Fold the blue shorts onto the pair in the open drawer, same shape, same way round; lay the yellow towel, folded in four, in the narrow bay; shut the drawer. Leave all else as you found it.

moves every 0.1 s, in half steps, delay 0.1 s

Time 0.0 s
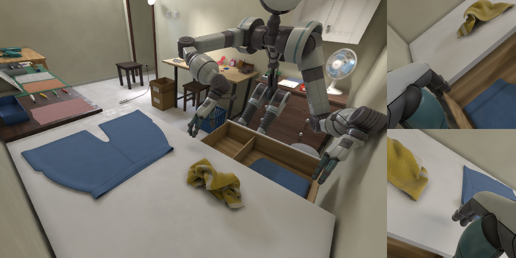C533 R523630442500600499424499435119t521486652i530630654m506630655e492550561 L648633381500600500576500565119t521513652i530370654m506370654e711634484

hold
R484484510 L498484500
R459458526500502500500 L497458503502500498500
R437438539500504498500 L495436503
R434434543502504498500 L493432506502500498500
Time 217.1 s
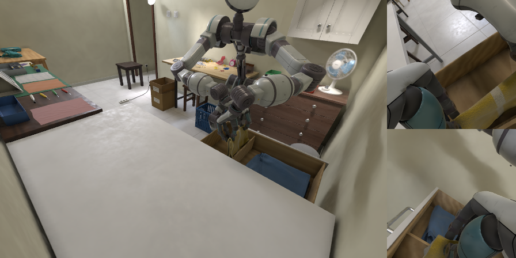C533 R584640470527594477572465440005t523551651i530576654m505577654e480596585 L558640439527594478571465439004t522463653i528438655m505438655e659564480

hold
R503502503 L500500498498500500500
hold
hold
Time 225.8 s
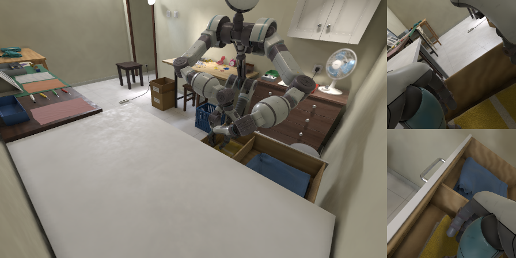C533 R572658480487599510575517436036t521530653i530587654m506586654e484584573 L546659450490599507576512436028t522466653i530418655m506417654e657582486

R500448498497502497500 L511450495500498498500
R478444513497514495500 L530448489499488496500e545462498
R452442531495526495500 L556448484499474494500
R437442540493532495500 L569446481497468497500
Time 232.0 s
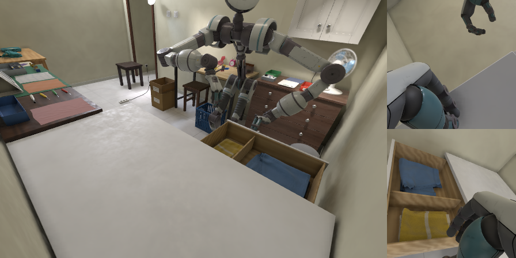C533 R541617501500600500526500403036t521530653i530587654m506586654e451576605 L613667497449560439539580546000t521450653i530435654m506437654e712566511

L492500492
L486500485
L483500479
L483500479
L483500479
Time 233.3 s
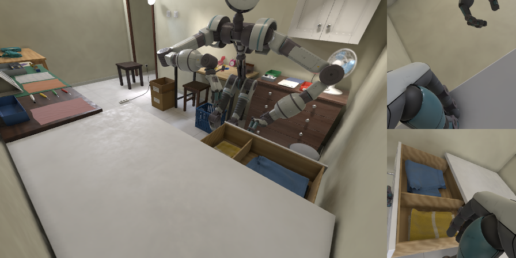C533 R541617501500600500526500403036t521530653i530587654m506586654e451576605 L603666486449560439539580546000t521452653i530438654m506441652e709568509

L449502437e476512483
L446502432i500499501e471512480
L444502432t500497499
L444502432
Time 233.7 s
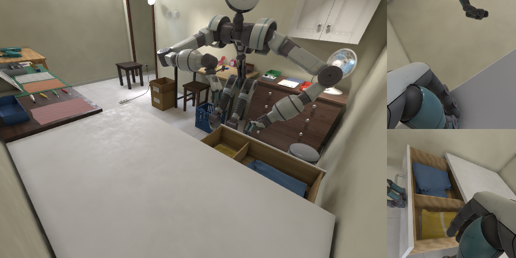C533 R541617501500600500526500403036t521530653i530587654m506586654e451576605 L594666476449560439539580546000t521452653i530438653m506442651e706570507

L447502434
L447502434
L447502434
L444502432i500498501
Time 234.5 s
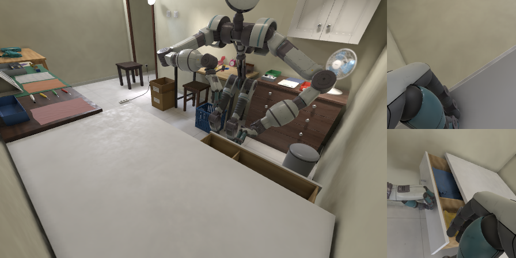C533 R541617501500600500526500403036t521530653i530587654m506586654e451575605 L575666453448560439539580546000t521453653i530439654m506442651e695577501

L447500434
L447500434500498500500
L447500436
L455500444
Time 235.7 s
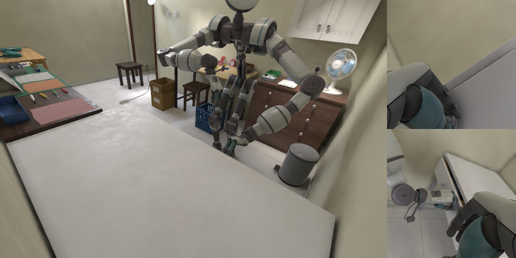C533 R541617501500600500526500403036t521530653i530587654m506586654e451575605 L555666429449560438538580546000t521453653i530439653m506442651e679584496

Li501496501
hold
hold
L489502488500502500500
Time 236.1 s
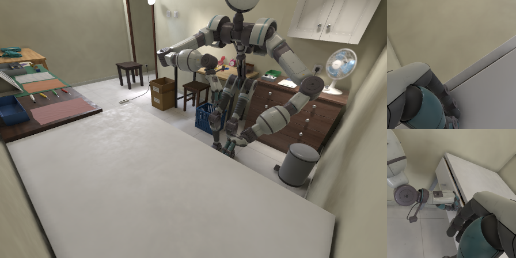C533 R541617501500600500526500403036t521530653i530587654m506586654e451575605 L554666428449560438538580546000t521453653i531438653m507442651e678585495

L486502485497502503500
L486502483495500505500
L485502481495500505500
L485502481495500503500
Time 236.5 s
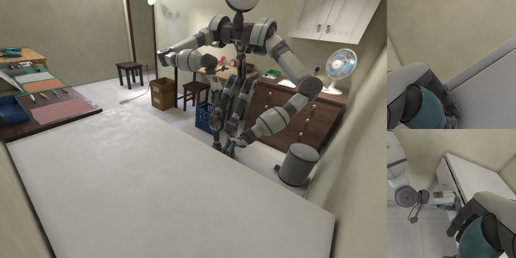C533 R541617501500600500526500403036t521530653i530587654m506586654e451575605 L553667427447557437536582544000t521453653i531439653m506442651e677586496

L484502481495500503500
L484504483495500505500
L486504483495502505500
L486504483495500505500
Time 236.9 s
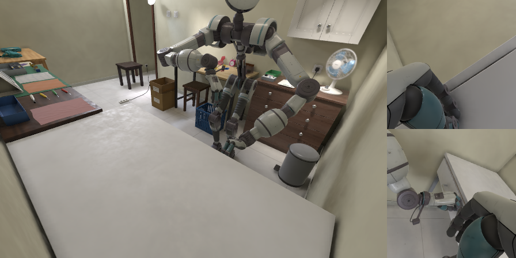C533 R541617501500600500526500403036t521530653i530587654m506586654e451575605 L551667425445553435534585540000t521453653i531439652m506442651e674589496

L484502481495500503500t500498499
L484504481495500503500
L484504481495500505500
hold
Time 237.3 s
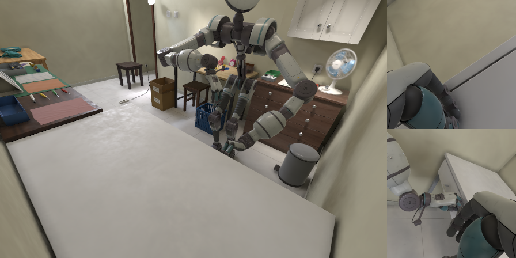C533 R541617501500600500526500403036t521530653i530587654m506586654e451575605 L550667423444548433531587537000t521453652i531440652m506441652e671591496

L489502488498500500500
Li501494502
L492502492t500498499
Li501494503
L489502488
L486502485
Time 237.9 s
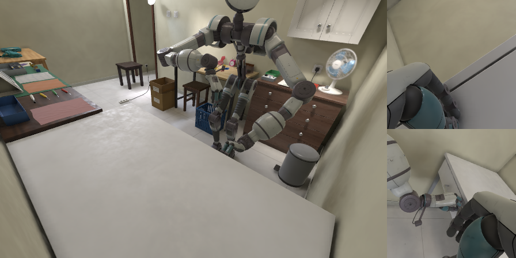C533 R541617501500600500526500403036t521530653i530587654m506586654e451575605 L549667422443547432530588536000t520454652i531440652m506440652e670592496

L486502483
L486502483t500497499
Lt500497499
hold
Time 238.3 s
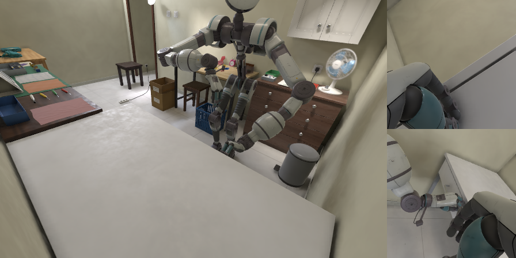C533 R542617501500600500526500403036t521530653i530587654m506586654e451575605 L549667422443547432530588536000t520455652i531442652m506441651e669592496

hold
L486504483t500497499i501492503
L483504479
L483504477
L480504476i501491503
hold
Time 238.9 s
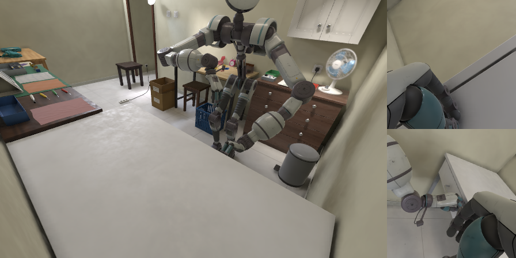C533 R542617501500600499526500403036t521530653i530587654m506586654e451575605 L549666422443547432530588536000t520455652i530443651m506443651e669593496

L483506477t500497499
hold
Li502490504
Rt500497500i500502500m500503500 L485506479t500497499i502491503m499493504
R496504499t500494500i500506500m500506500 L494506491t499510502i503477507m499484506e494494493
R495504503t500491500i500509500m500509500 L506506507t500530502i503453508m499461507e507490496
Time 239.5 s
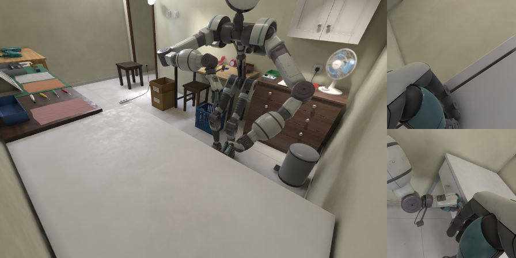C533 R542617501500600499526500403037t521529653i530587654m506587654e451575605 L549666421444546432530589535000t519456652i531443650m506443650e669593496

R495502507t500490500i500510500m500510500 L516502519t501544501i502443506m499448505
R496500511t500489500i500511500m500511500 L520494526t501538499i501443501m500449501
R495498515t500489500i500511500m500511500 L525484529500500500500i501452496m501461497
R492500518498502500500t500488500i500511500m500511500 L528482535503500497500i499465493m501476496
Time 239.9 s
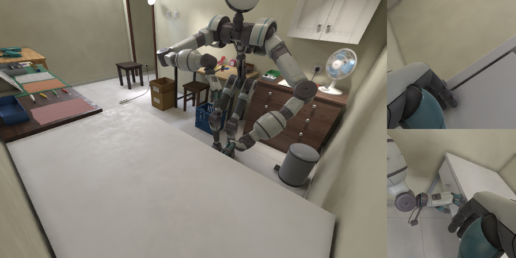C533 R541617502500600500526500403061t521518653i530599654m506599654e450575607 L553668427443547432530588536076t520496654i532404658m505396656e673591497

R490500519498504500500t500488500i500510500m500511500 L534484542505500497500t501502500i497477493m500493499
R490498521498504498500t500489500i500510500m500511500 L539484545505500497500t501500500i498501500m500504501e546466504
R492496520498504498500t500491500i500508500m500509500 L541484546505500497500t501499500i500510503m500507502e544464503
R490498521i500505500m500505500 L539484547505502497500i500512503
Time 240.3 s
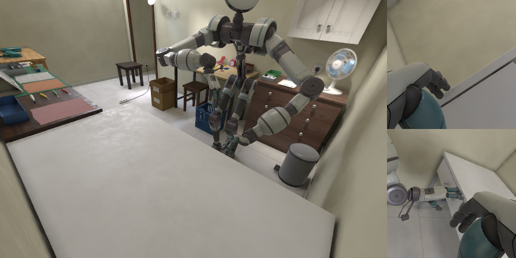C533 R539617506500600498524498403090t521503653i530613655m506613654e448576611 L559664435445550434532586539111t520504653i530369651m506377654e682586498

R490498521498504500500 L537486547505502495500
R490498519498504500500 L536484543503500495500t500499500i500503500
R492498520498504498500 L536478543505500497500i500502500
R492498520498504498500 L536474543505500497500
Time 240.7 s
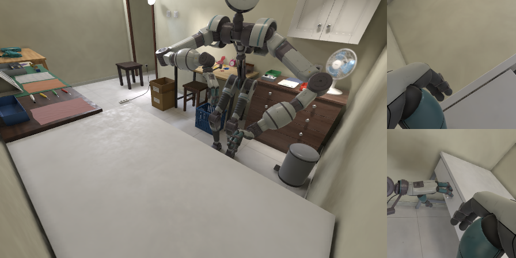C533 R537617511500600497521497402100t521497653i530618655m506618654e446577616 L568661444446554435535584541102t521503653i530381654m506381655e691579500

R490498521498504500500 L536468543507500494500
R492500520498504500500 L534468544507500494500
R490500519498504500500 L536470541507502494500
R490500519498504500500 L536472541505502495500
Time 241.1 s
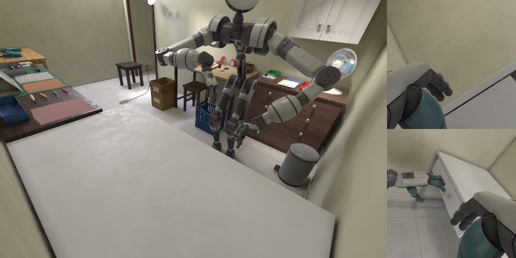C533 R535616515501600495518495402100t521497653i530618655m506618654e445578621 L576655454449559438538580546101t521503653i530382654m506381655e700570502

R492498520496504499500 L536470541505500495500
R492500520e491498524 L536472543507500494500
R492500520498504500500 L536470543507500494500
R492498518498504500500 L533472540507500494500
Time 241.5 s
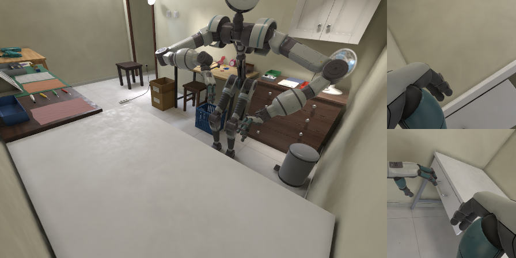C533 R533616519501600492516492402100t521497653i530618655m506618654e443579626 L583649463451564441541577549101t521503653i530382654m506381655e708561505

R497500513 L520484524
L508494508
hold
hold
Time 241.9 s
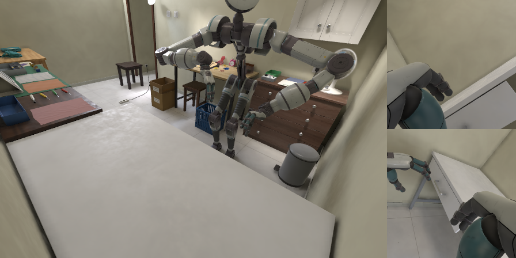C533 R533616522501600491514491401100t521497653i530618655m506618654e443579629 L588645469453567443543574551101t521503653i530382654m506381655e712554506

hold
hold
hold
L498500502
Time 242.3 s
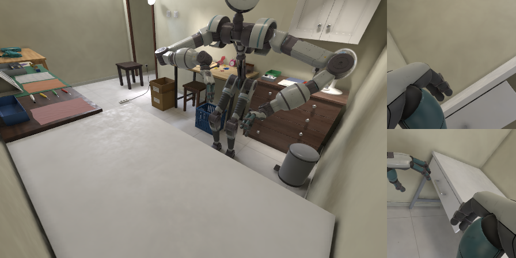C533 R533616521501600491514491401100t521497653i530618655m506618654e443579629 L588645468453567443543574551101t521503653i530382654m506381655e712554506

hold
L500500500
hold
hold
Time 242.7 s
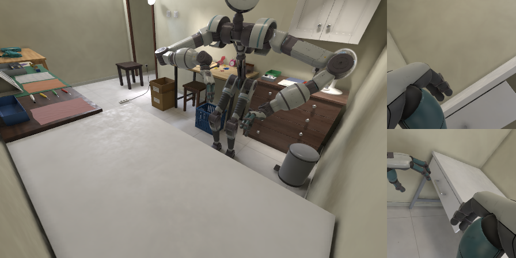C533 R532616521501600491514491401100t521497653i530618655m506618654e443579629 L588645469453567443543574551101t521503653i530382654m506381655e712554506

hold
hold
hold
hold
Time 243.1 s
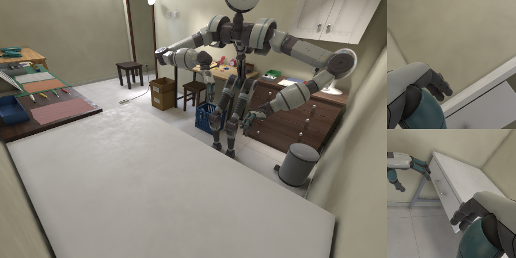C533 R532616521501600491514491401100t521497653i530618655m506618654e443579629 L588645469453567443543574551101t521503653i530382654m506381655e712554506

hold
hold
hold
hold
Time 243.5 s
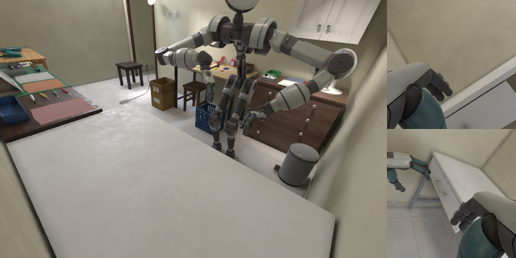C533 R532616521501600491514491401100t521497653i530618655m506618654e443579629 L588645468453567443543574551101t521503653i530382654m506381655e712554506

done
